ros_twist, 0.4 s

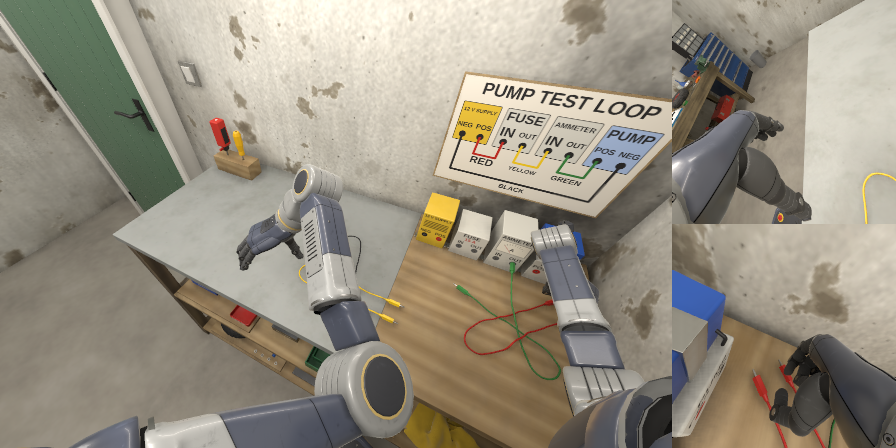R 417 -616 46, 11 -9 -99, -63 -77 0, 10, tips 17 29 106, 17 65 108, 7 44 74, -10 40 66, -21 40 59. L 499 113 196, 0 -1 -100, -3 -100 1, 96, tips 15 12 123, 21 -106 124, 4 -106 125, -13 -107 122, -28 -104 102. Base. Camera 114 -8 688, 70 -4 -72, -6 -100 0

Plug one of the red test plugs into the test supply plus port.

right_twist: {linear: {x: 0.022, y: -0.011, z: -0.047}, angular: {x: 0.00, y: 0.00, z: -0.02}}
right_gripper: {position: 0.017}
right_thumb: {thumb_x: 0.000, thumb_y: -0.011, thumb_z: 0.000}
right_index: {index_x: 0.000, index_y: 0.011, index_z: 0.000}
right_middle: {middle_x: 0.000, middle_y: 0.000, middle_z: 0.000}
right_ring: {ring_x: 0.000, ring_y: 0.000, ring_z: 0.000}
right_little: {little_x: 0.000, little_y: 0.000, little_z: 0.000}
left_twist: {linear: {x: 0.000, y: 0.000, z: 0.000}, angular: {x: 0.00, y: 0.00, z: 0.00}}
left_gripper: {position: 0.096}
left_thumb: {thumb_x: 0.000, thumb_y: 0.000, thumb_z: 0.000}
left_index: {index_x: 0.000, index_y: 0.000, index_z: 0.000}
left_middle: {middle_x: 0.000, middle_y: 0.000, middle_z: 0.000}
left_ring: {ring_x: 0.000, ring_y: 0.000, ring_z: 0.000}
left_little: {little_x: 0.000, little_y: 0.000, little_z: 0.000}
cmd_vel: {linear: {x: 0.000, y: 0.000}, angular: {z: 0.000}}
